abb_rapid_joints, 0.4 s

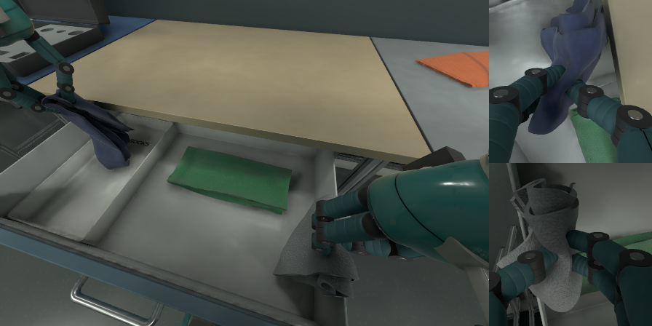R joints 54 51 -71 136 55 -76 4, 248 -73 156, 0 27 -96, 0 96 27, 5, tips 0 -18 144, 12 4 147, -12 4 147. L joints 38 93 -47 116 -97 67 16, 362 419 200, 6 0 -100, 94 -34 6, 5, tips 0 4 146, 12 -12 151, -12 -25 146. Torso joints 478. Base. Head 15 54. Camera 179 19 373, 57 15 -81, 26 -97 0
T_ROB_R: MoveAbsJ [53.9,50.7,-71.3,136.4,55.4,-76.4,3.8], vmax, fine, tool0;
T_ROB_R: g_MoveTo 5.1;
T_ROB_R: Set_thumb [0.0,-18.1,144.4];
T_ROB_R: Set_index [11.5,3.9,146.8];
T_ROB_R: Set_middle [-11.5,4.4,146.7];
T_ROB_L: MoveAbsJ [37.6,93.0,-47.2,115.6,-97.5,66.6,16.4], vmax, fine, tool0;
T_ROB_L: g_MoveTo 5.2;
T_ROB_L: Set_thumb [0.0,4.0,146.5];
T_ROB_L: Set_index [11.5,-11.6,150.5];
T_ROB_L: Set_middle [-11.5,-24.8,145.6];
Set_torso [477.9];
Set_base [0.0,0.0,0.0];
Set_head [14.9,53.9];

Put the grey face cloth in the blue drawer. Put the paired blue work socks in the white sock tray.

T_ROB_R: MoveAbsJ [50.3,41.9,-76.9,128.9,46.0,-76.3,4.6], vmax, fine, tool0;
T_ROB_R: g_MoveTo 0.0;
T_ROB_R: Set_thumb [0.0,2.3,135.5];
T_ROB_R: Set_index [11.5,-13.8,137.2];
T_ROB_R: Set_middle [-11.5,-12.1,137.7];
T_ROB_L: MoveAbsJ [32.9,87.8,-51.4,113.5,-102.7,65.4,17.2], vmax, fine, tool0;
T_ROB_L: g_MoveTo 0.0;
T_ROB_L: Set_thumb [0.0,-9.5,140.0];
T_ROB_L: Set_index [11.5,8.5,142.3];
T_ROB_L: Set_middle [-11.5,-23.9,145.4];
Set_head [14.9,53.8];
